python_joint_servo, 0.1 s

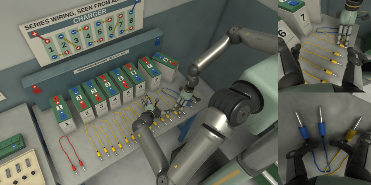R joints 76 0 -125 85 -51 -11 63, 398 31 745, -1 4 -100, -38 92 4, 25, tips 0 -22 129, 23 102 130, 0 20 131, -23 102 130. L joints -27 50 6 111 -49 10 110, 405 247 878, 42 -74 -53, -89 -46 -7, 126, tips 0 76 145, 23 -103 129, 0 -74 147, -23 -103 129. Torso joints 813. Base. Camera -62 697 1918, 48 -31 -82, -52 -86 2
right.servo_j([1.318, -0.002, -2.188, 1.492, -0.899, -0.200, 1.105])
right.gripper.move(0.025)
right.move_thumb(0.000, -0.022, 0.129)
right.move_index(0.023, 0.102, 0.130)
right.move_middle(0.000, 0.020, 0.131)
right.move_ring(-0.023, 0.102, 0.130)
left.servo_j([-0.469, 0.870, 0.099, 1.935, -0.858, 0.167, 1.918])
left.gripper.move(0.126)
left.move_thumb(0.000, 0.076, 0.145)
left.move_index(0.023, -0.103, 0.129)
left.move_middle(0.000, -0.074, 0.147)
left.move_ring(-0.023, -0.103, 0.129)
torso.move(0.813)
base.move(0.000, 0.000, 0.000)

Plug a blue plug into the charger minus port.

right.servo_j([1.300, -0.006, -2.196, 1.471, -0.886, -0.205, 1.091])
right.move_index(0.023, 0.103, 0.129)
right.move_ring(-0.023, 0.103, 0.129)
left.servo_j([-0.467, 0.870, 0.098, 1.933, -0.858, 0.167, 1.918])
left.move_index(0.023, -0.102, 0.129)
left.move_ring(-0.023, -0.102, 0.129)
